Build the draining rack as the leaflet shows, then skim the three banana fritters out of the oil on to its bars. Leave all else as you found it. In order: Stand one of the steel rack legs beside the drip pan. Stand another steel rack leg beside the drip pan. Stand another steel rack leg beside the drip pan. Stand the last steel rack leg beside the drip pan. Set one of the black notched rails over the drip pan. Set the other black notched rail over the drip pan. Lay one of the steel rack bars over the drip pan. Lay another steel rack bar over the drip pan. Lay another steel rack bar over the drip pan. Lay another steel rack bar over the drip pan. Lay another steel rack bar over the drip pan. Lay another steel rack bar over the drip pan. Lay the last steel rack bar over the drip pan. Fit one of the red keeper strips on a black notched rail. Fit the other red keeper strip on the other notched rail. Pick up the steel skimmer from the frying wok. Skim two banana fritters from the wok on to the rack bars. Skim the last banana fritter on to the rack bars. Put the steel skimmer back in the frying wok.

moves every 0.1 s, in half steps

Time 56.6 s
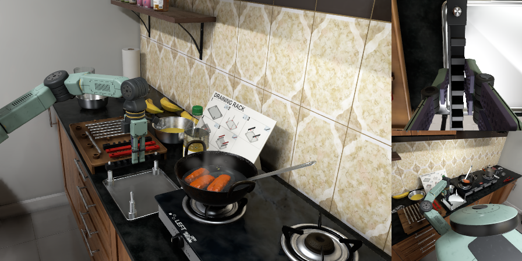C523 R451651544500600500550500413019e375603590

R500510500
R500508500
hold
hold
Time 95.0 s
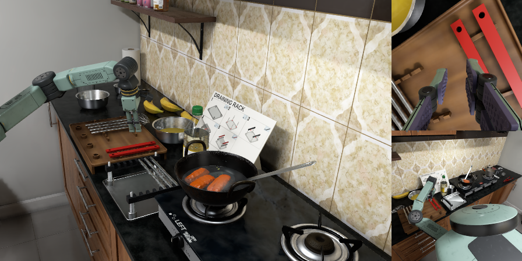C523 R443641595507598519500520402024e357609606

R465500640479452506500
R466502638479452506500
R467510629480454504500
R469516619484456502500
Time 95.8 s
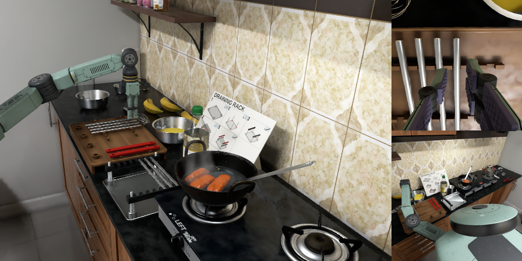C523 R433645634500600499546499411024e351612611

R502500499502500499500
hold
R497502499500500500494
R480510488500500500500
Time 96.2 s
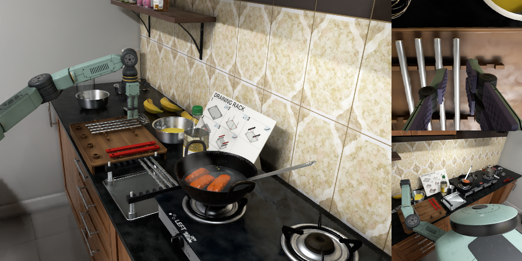C523 R433645634500600500546500411024e350612611

R459522477e438494522
R438536468502498499500e412494528
R429546461
R448550471
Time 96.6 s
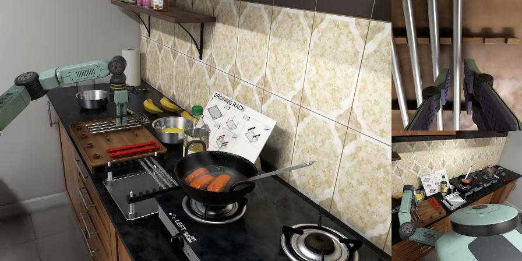C523 R420653627501600501547501412018e335613616

R474542484
R493526494
hold
hold
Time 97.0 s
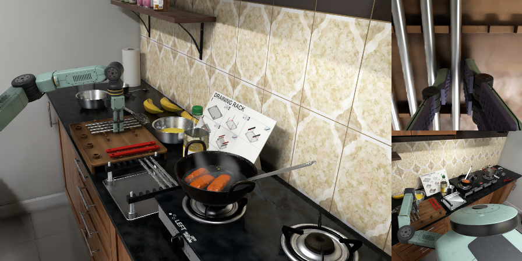C523 R419658626500600501547500412018e330615618

R500500500500500500488
hold
hold
hold
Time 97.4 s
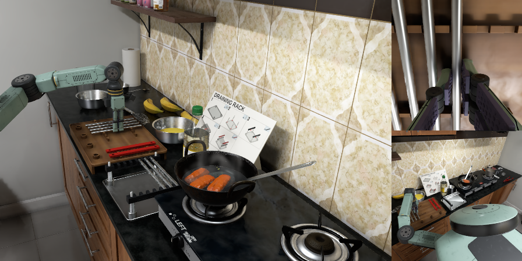C523 R419658626500600501547501412011e330615618

hold
hold
hold
hold
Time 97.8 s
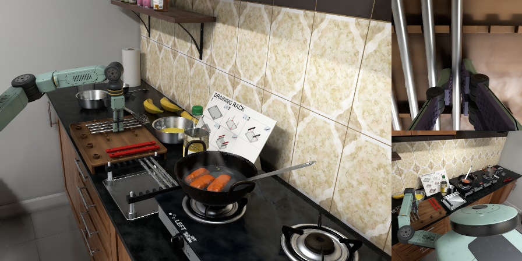C523 R419658626500600501547501412011e330615618

R500474500
R501446497500504500500
R506422483507518502500
R515418462516534502500
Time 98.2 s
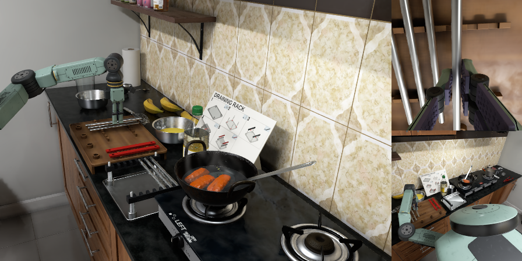C523 R419646624500600504539503408011e332611616

R529446426521544498500
R542478393522548496500
R548500376521548494500
R551502373520546492500
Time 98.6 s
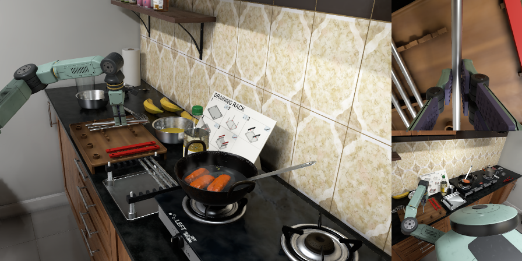C523 R428642602507598519507518402011e338604612

R548502376519546493500
R550500375519546493500e555490476
R551500373520548492500
R550500375520546492500
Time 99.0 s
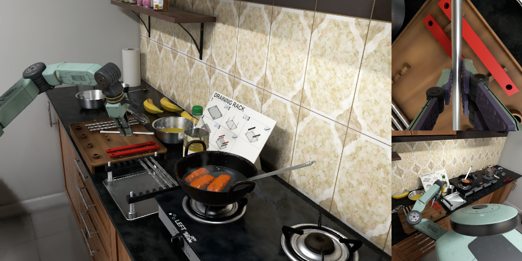C523 R438642576520594529476533409011e349601607

R547500374520546492500e570496460
R548500376520546492500e579516460
R549502373520548492500e579514454
R551500373520548492500
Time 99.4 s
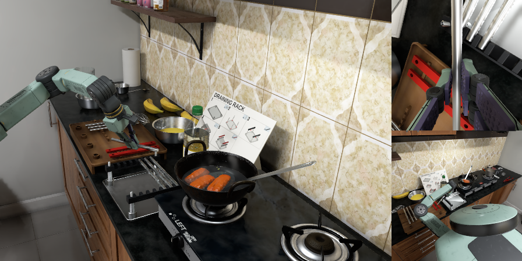C523 R449642550535588533451547427011e365601598

R550500371520548492500e572500437
R548500376520546490500e575520439
R546512381518544491500e568522439
R542522398517538493500e554514445
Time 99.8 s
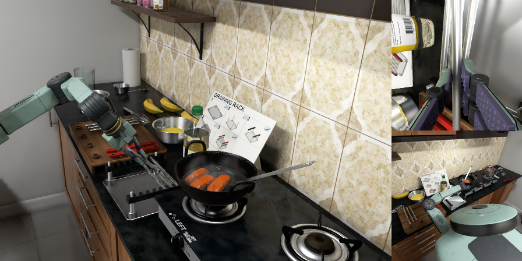C523 R458643525550581532435559453011e380603584

R526534434511524496500
R512540470505512496500
R504530494499504498500
hold
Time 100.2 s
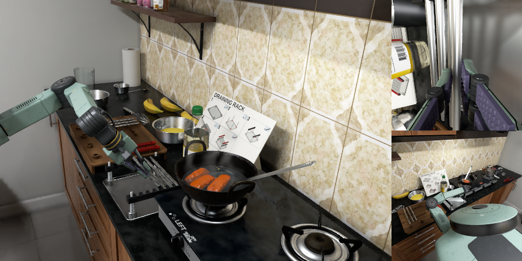C523 R461650519554579530432562461011e385605580

hold
hold
hold
hold
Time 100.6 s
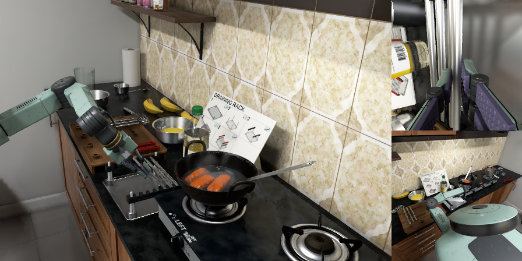C523 R461650519554579530432562460011e385606580

R499502503501500502500
R499506503503500501500
R499508503
R500506500
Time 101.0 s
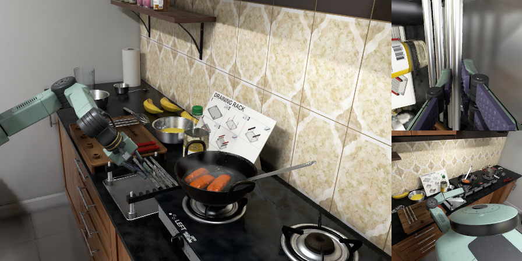C523 R461651519553579531432562461011e385606580

R500506500
R499508498
R500510500
R500510500
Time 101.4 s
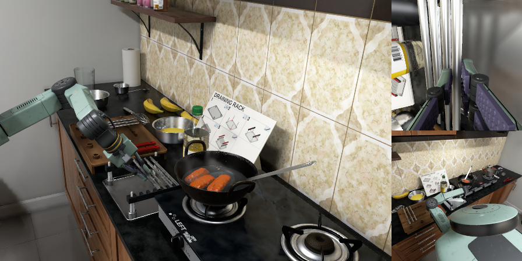C523 R461652519554579531432562461011e385606580

R500508500
R500508500
R500506500
hold
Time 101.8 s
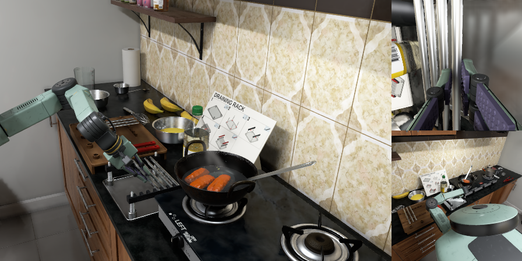C523 R461654519554579531432562461011e385607580

hold
hold
R500500500501500502510
R500500500500500500508
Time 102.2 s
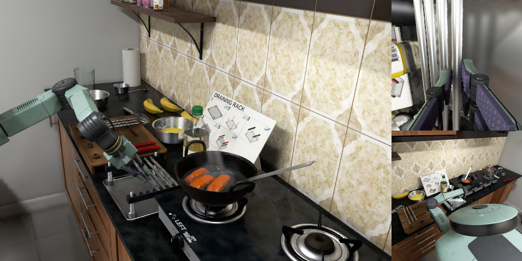C523 R461654519553579531431561461013e385607580

hold
hold
R495488498501502502500
R486464492499506503500
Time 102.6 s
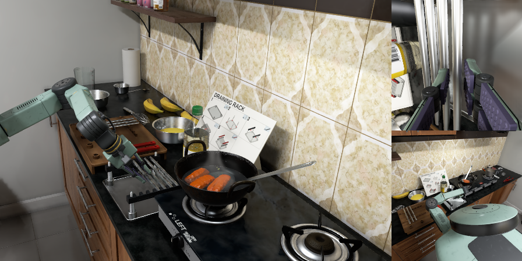C523 R460652519553579530431561462019e385607580

R477442507498516507505
R467434537499534513500
R457450572501544519500e428508586
R447476600502548523500e415528600
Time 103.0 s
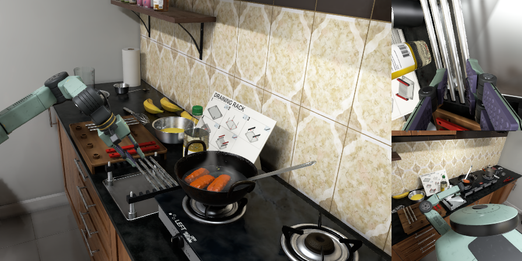C523 R452641528551584517418554480024e375604590

R440496616504548522500e406540599
R437502619506546521500e402542590
R434502622506546521500e401544577
R434502618506546521500e410544561
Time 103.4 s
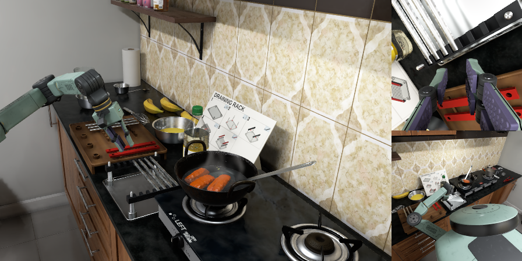C523 R439641552542591505410542511024e356613608

R432502623507546523500e413544551
R434502622506546521500
R435502620506546521500e417512528
R435504620506546521500e417492519
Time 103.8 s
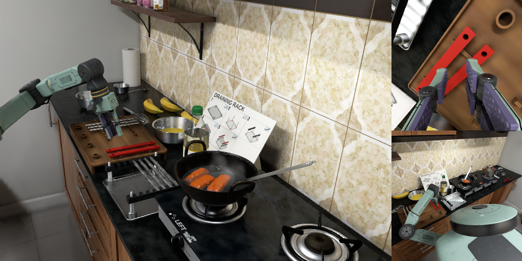C523 R426641576529596497413528542024e338620617

R434502622507546523500e416472511
R434502622507546523500e421456501
R434500618508546520500e436458495
R434500618508546520500e448464493
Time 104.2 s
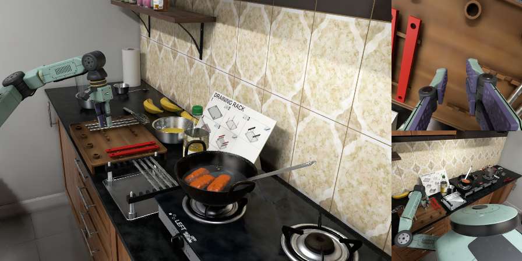C523 R412641601513599495429513569024e322613618

R436504617507546519500e463484497
R440514611509544518500e472498500
R452520592510536513500e477500501
R467520564510526509500e477488496
